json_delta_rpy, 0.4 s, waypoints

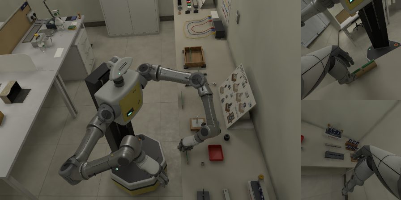R 560 -381 341, 0 0 -100, 100 0 0, 104, tips 9 -10 133, 25 112 135, 7 113 135, -11 113 131. L 549 -32 78, -7 -4 -100, 82 57 -8, 32, tips 15 -27 134, 25 -75 136, 7 -75 135, -11 -44 71. Base. Camera 935 -782 1445, -44 53 -72, 83 54 -11

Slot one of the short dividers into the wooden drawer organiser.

{"right": {"position": {"x": 0.1, "y": 0.0, "z": 0.0}}, "left": {"position": {"x": 0.1, "y": -0.9, "z": -30.4}, "rotation": {"roll": -0.1, "pitch": -0.5, "yaw": 0.0}, "grip": 0.21, "thumb": {"thumb_x": 0.5, "thumb_y": -6.1, "thumb_z": -1.0}, "index": {"index_x": 0.0, "index_y": 5.9, "index_z": -0.1}, "middle": {"middle_x": 0.0, "middle_y": 4.5, "middle_z": -0.1}, "ring": {"ring_x": 0.0, "ring_y": 1.0, "ring_z": 0.0}}, "base": {"forward": 0.0, "left": 0.1, "turn_left": 0.0}}
